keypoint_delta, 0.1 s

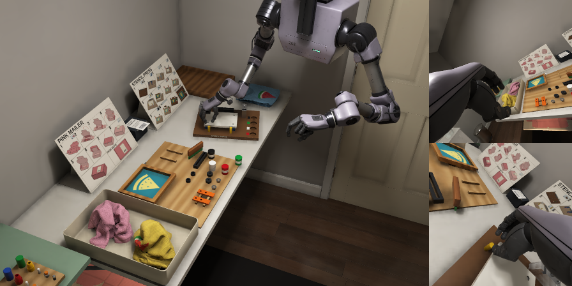R -16 1358 2079, -4 100 -2, -99 -4 -16, 21, tips 15 29 124, 22 65 126, 5 65 125, -11 40 66, -27 38 60. L 329 1038 1485, -54 84 -1, 84 54 2, 40, tips 15 -19 124, 23 -74 126, 5 -74 125, -11 -40 66, -27 -38 59. Base. Camera 1450, 1 59 81, 100 -1 0

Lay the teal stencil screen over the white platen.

R500463500507500501493500499t500496500i500504500m500504500r500500500l500500500 L500500500496498500504502500t500499500i500501500m500500500r500500500l500500500 B500500500
